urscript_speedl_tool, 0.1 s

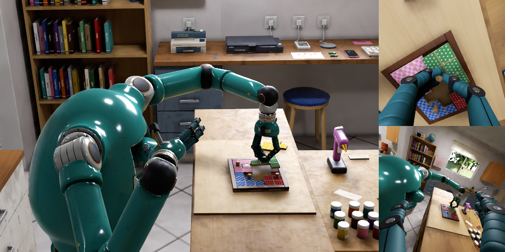R -53 569 1212, 9 7 99, 90 -42 -5, 126, tips 0 -75 146, 12 74 147, -12 74 147. L 258 901 1736, 0 100 -1, 86 -1 -51, 1, tips 0 9 145, 12 -7 146, -12 -12 146. Base. Camera 965, -1 41 91, 100 2 0

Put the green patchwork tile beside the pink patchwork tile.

speedl(in_tool([0.000, 0.000, 0.000, 0.00, 0.00, 0.00]), a=5) # right
rq_move(0) # right
set_thumb([0.000, 0.000, 0.000]) # right
set_index([0.000, 0.000, 0.000]) # right
set_middle([0.000, 0.000, 0.000]) # right
speedl(in_tool([0.007, 0.001, 0.011, 0.00, 0.00, 0.00]), a=5) # left
rq_move(255) # left
set_thumb([0.000, 0.010, 0.020]) # left
set_index([0.000, -0.014, 0.013]) # left
set_middle([0.000, -0.010, 0.010]) # left
set_base([0.000, 0.000, 0.00])
